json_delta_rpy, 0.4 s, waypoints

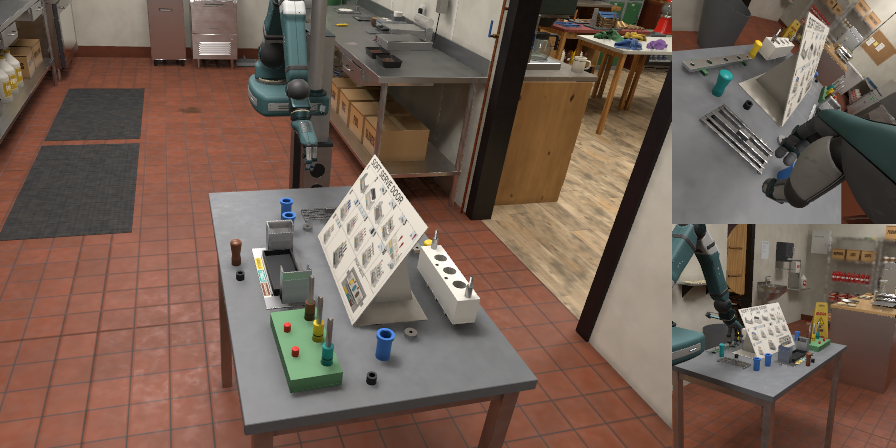R 36 507 995, 1 0 -100, -3 100 0, 30, tips 15 24 124, 21 69 125, 4 69 125. Base. Camera 449 2129 1714, -27 -83 -49, -96 27 7

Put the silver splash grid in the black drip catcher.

{"arm": {"position": {"x": -51.2, "y": 76.8, "z": -51.8}, "rotation": {"roll": 0.4, "pitch": 4.5, "yaw": -1.6}, "thumb": {"thumb_x": 0.2, "thumb_y": -0.5, "thumb_z": 0.1}, "index": {"index_x": 0.0, "index_y": 0.5, "index_z": -0.2}, "middle": {"middle_x": 0.0, "middle_y": -0.7, "middle_z": 0.1}}, "base": {"forward": -0.1, "left": 0.0, "turn_left": 0.0}}
